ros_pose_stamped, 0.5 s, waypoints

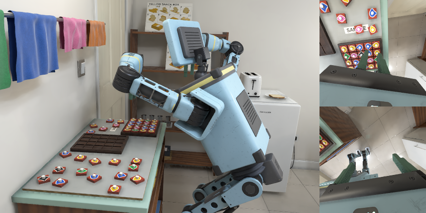R 311 -300 1133, 0 0 -100, 0 -100 0, 110. L 507 68 1032, 11 0 -99, 0 -100 0, 26. Base. Camera -266 1342 1392, 41 -87 -27, -90 -43 3
right_pose: {position: {x: 0.3106, y: -0.2999, z: 1.1334}, orientation: {x: -1.000, y: 0.000, z: -0.001, w: 0.000}}
right_gripper: {position: 0.1100}
left_pose: {position: {x: 0.5067, y: 0.0682, z: 1.0316}, orientation: {x: -0.999, y: 0.001, z: -0.053, w: 0.002}}
left_gripper: {position: 0.0256}
base: {forward: 0.0000, left: 0.0000, turn_left: 0.000}

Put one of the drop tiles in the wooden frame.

right_pose: {position: {x: 0.3108, y: -0.3001, z: 1.1330}, orientation: {x: -1.000, y: 0.000, z: 0.000, w: 0.000}}
left_pose: {position: {x: 0.5838, y: 0.0859, z: 0.9223}, orientation: {x: -0.996, y: 0.001, z: -0.086, w: 0.003}}
base: {forward: -0.0001, left: 0.0002, turn_left: 0.000}
